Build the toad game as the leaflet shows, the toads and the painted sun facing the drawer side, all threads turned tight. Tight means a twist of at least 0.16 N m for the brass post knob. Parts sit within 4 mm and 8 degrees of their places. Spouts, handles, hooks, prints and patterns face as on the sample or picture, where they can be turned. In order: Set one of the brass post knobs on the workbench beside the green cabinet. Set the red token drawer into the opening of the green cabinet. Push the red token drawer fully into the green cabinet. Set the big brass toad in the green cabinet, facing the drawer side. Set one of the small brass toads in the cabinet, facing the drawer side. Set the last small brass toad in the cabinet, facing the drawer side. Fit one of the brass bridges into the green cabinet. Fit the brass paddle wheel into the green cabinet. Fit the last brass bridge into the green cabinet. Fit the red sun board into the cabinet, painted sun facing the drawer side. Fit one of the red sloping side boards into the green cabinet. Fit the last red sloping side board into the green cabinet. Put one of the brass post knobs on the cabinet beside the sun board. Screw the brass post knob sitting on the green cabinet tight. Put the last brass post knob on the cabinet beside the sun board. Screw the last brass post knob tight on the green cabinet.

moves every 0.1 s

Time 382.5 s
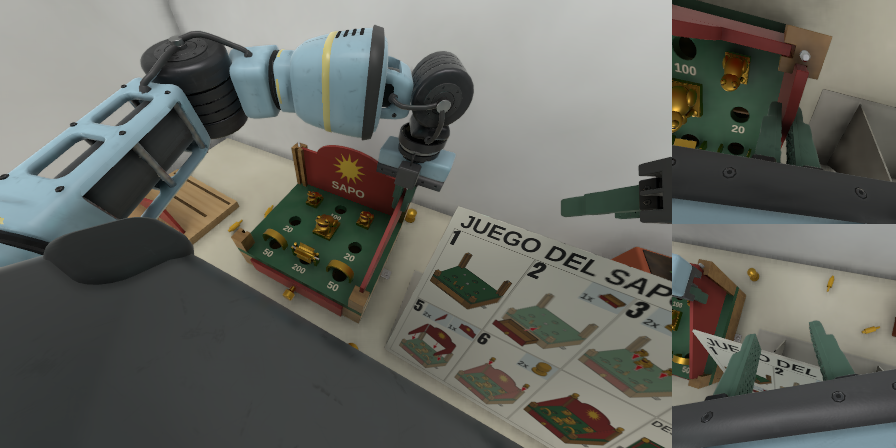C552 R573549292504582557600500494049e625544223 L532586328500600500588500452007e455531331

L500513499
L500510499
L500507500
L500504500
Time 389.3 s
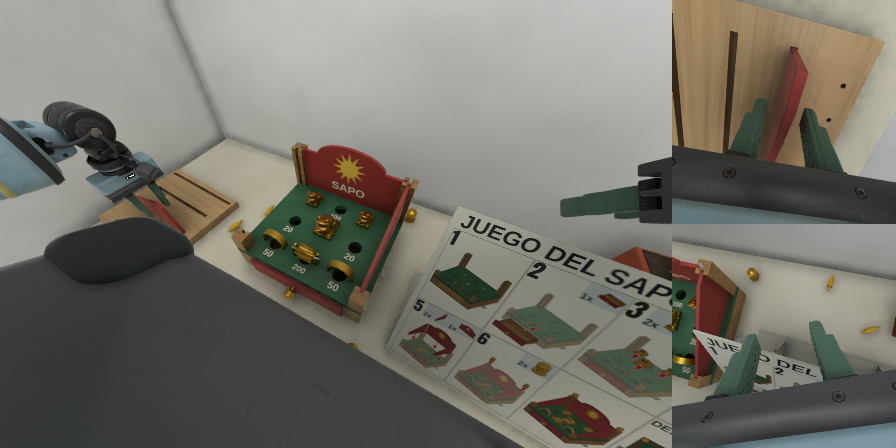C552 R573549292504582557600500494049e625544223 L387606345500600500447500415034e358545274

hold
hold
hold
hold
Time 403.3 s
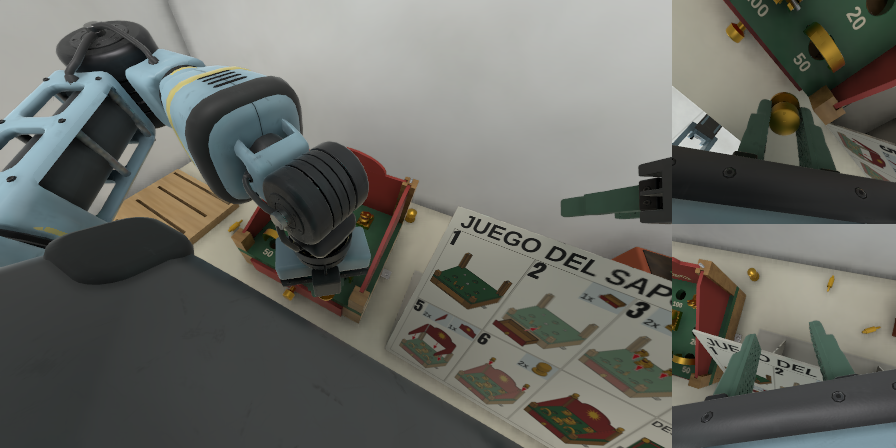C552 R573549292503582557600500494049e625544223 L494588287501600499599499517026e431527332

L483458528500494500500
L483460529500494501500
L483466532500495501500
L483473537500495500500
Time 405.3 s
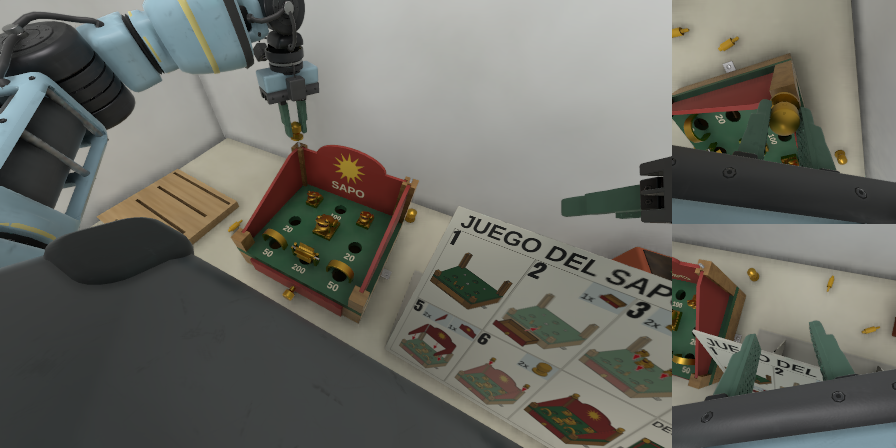C552 R573548292504582557600500494049e625544223 L476572374500600498585501552026e416528329

hold
hold
hold
L500501499501500500500
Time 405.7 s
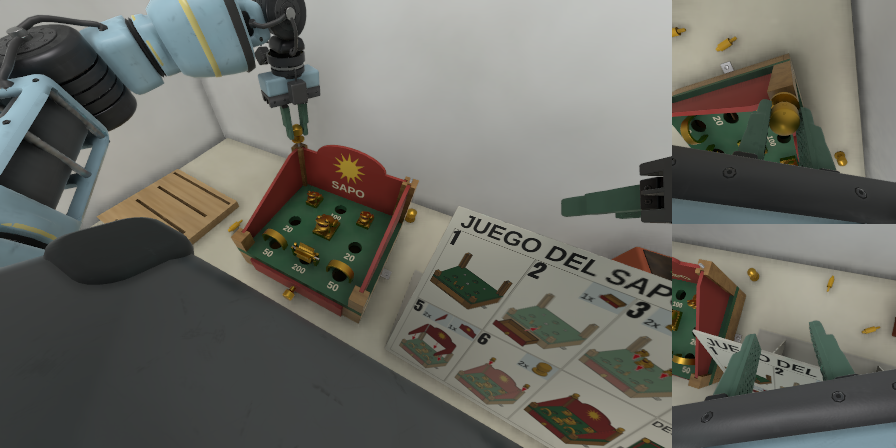C552 R573548292504582557600500494049e625544223 L477573374501600499585500552026e416528329

L501502498
L500503499
L500505500
L500506500
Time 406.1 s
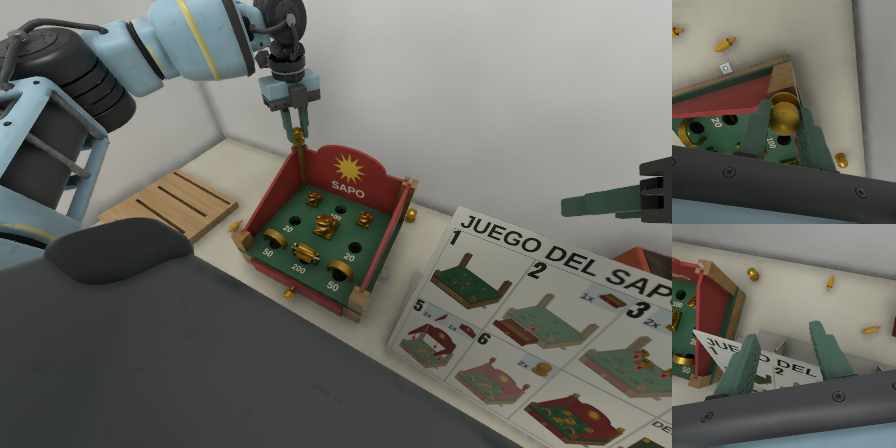C552 R573548292504582557600500494049e625544223 L477575374500600499585500552026e415529329

L500505500
hold
hold
hold
L500500500501522500508
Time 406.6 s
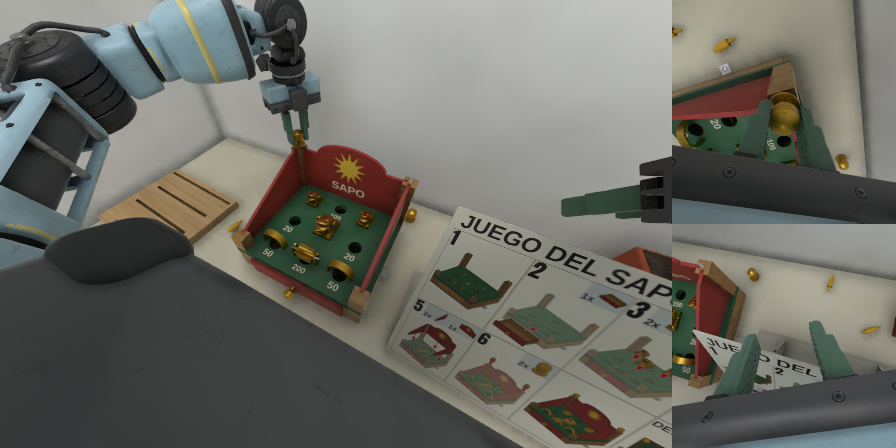C552 R573548292504582557600500494049e625544223 L477576374500600499585500552026e415529329

L500501500501545500500
L500502500500553500500
L500502500500553500500
L501500500500554500500e499500499
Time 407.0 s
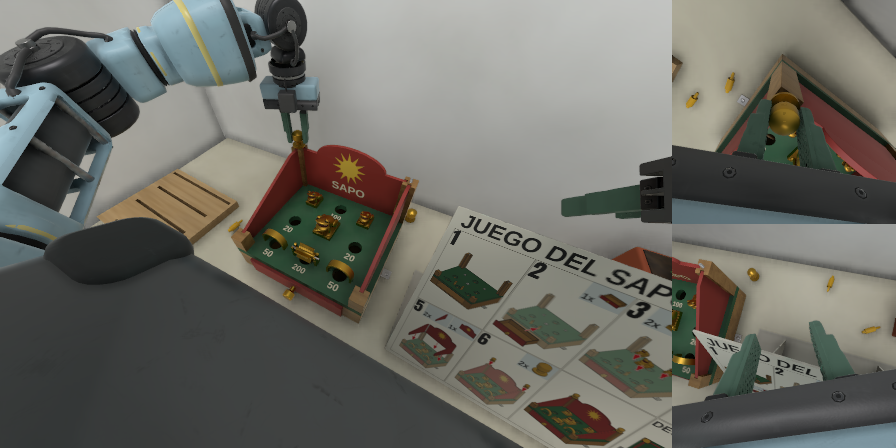C552 R573548292504582557600500494049e625544223 L477577374500600500598500482026e415531329

L501501500500554500500
L501501500501554499500
L501501500500554499500
L501501499500554500500
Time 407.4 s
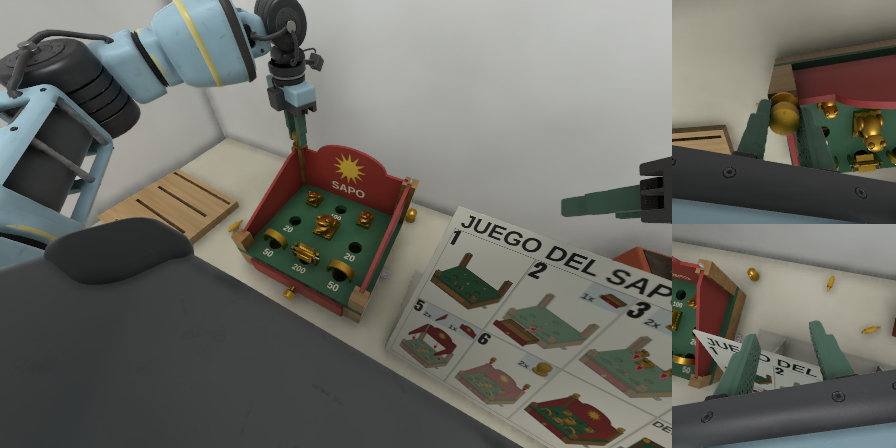C552 R573548292504582557600500494049e625544223 L477577374500600500555499417026e415532329

L502501499500555500500e499499499
L502501499500554500500
L502501499500554500500
L502501499500554499500
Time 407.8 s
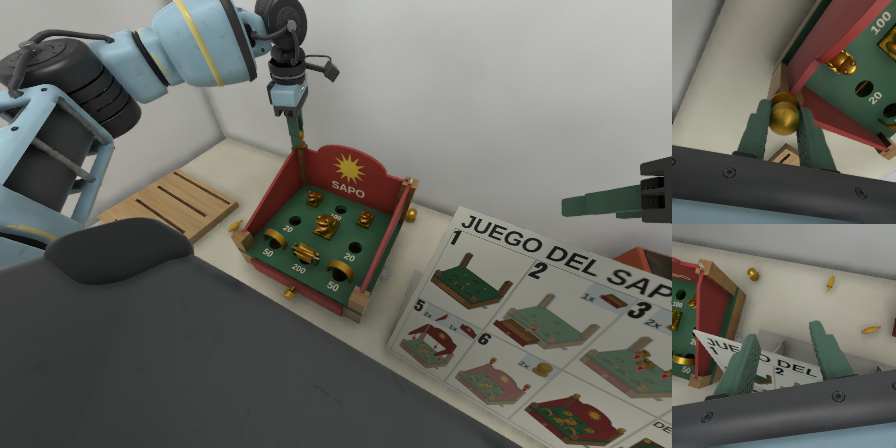C552 R573548292504582557600500494049e625544223 L477577374500600499478499402026e415531329

L502501498501554499500
L502501498501554499500
L502501498500555499500e500499500
L502501498500555499500
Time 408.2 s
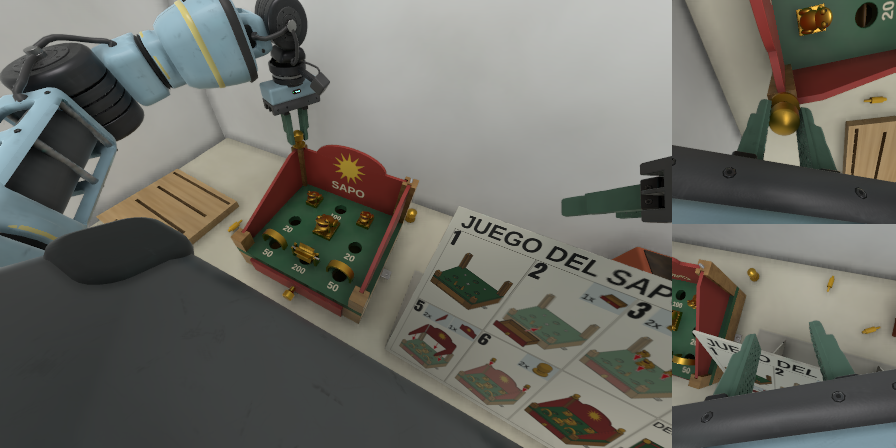C552 R573548292504582557600500494049e625544223 L477577374500600500414500449026e415532329

L502501498500554499500
L501501498500554499500
L501501498500554499500
L501501498500554499500
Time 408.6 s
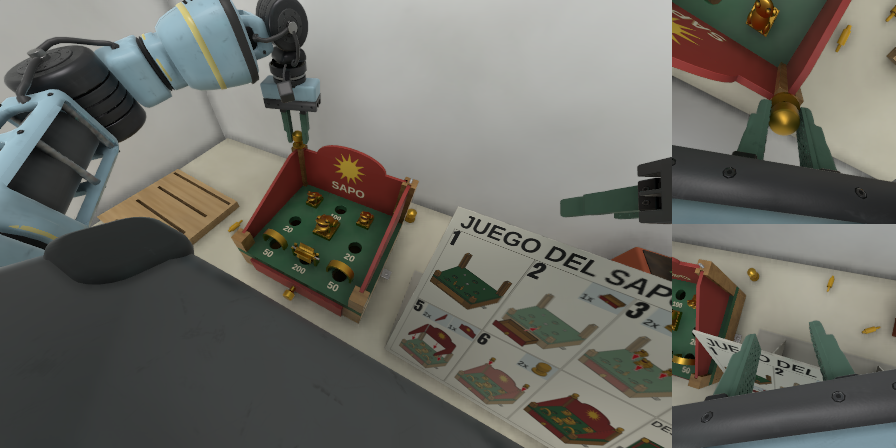C552 R573549292504582557600500494049e625544223 L477577374500600500404500526026e415533330

L501501498500551499500e499499500
L501501498500532499500
hold
L500501498
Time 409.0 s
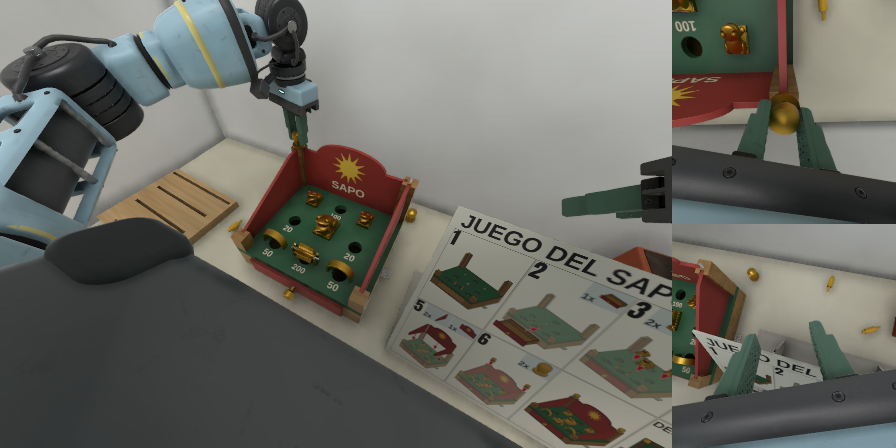C552 R573548292504582557600500494049e625544223 L477577374500600500427500568026e415533329

hold
L500499500500500500500
hold
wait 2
L500500499499495500512
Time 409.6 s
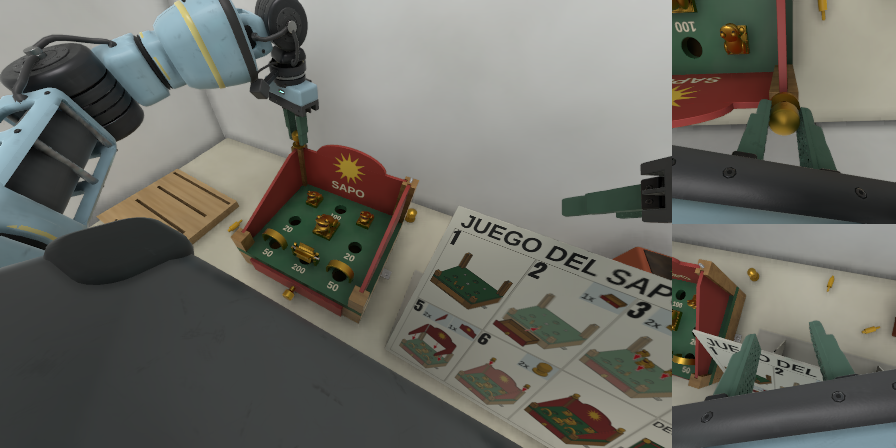C552 R573548292504582557600500494049e625544223 L477577374500600500427500569026e415533329

L500501498499488500500
L500501498500472500500
L500501499500456500500
L500501500500449500500
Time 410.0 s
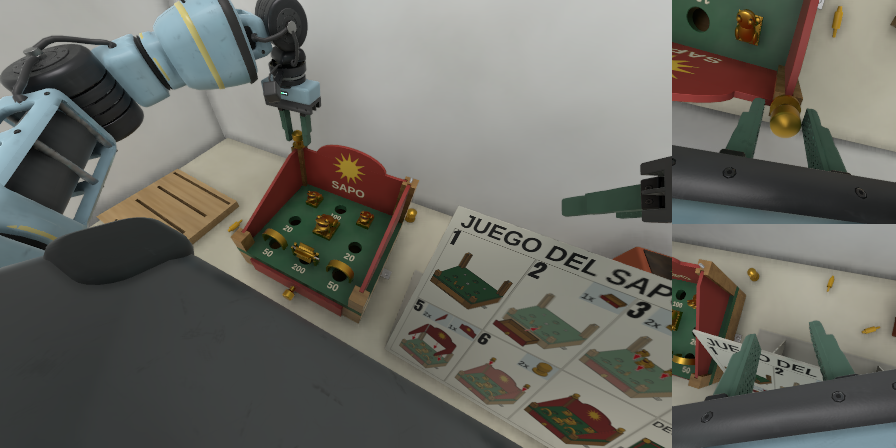C552 R573548292504582557600500494049e625544223 L477577374500600500410500544038e415533329

L500500500499447500500
L500500500499447500500e499497499
L500500500500447500500
L500500500500447500500
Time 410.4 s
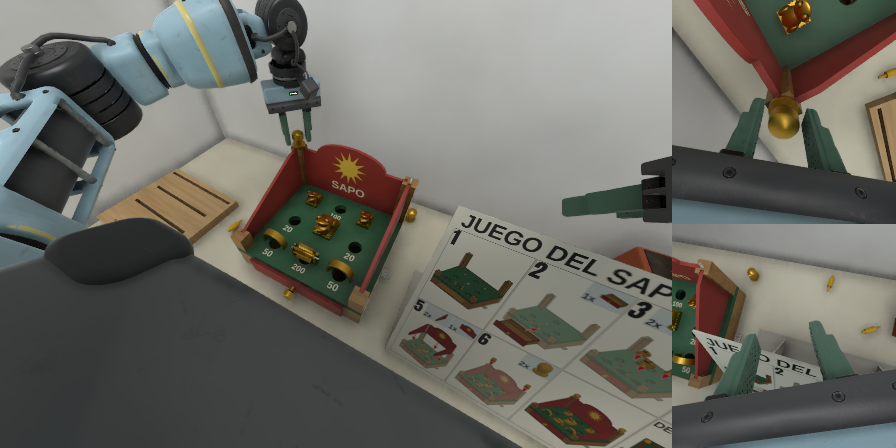C552 R573548292504582557600500494049e625544223 L477577374500600500409500458038e415532329

L500500500500448500500
L500500500500448500500
L500500500500447500500e499495499
L500500500500447500500
